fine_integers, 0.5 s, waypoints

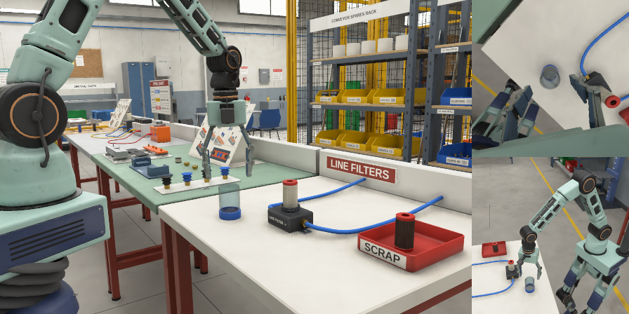R 480 -86 126, 0 0 -100, 66 -75 0, 92. Base. Camera -289 -665 339, 80 58 -18, 58 -81 -3
48010,-8595,12550,29371,11065,-13,9219,0,0,0

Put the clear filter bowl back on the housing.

48202,-8407,6399,29360,11077,-144,7326,-6,7,0
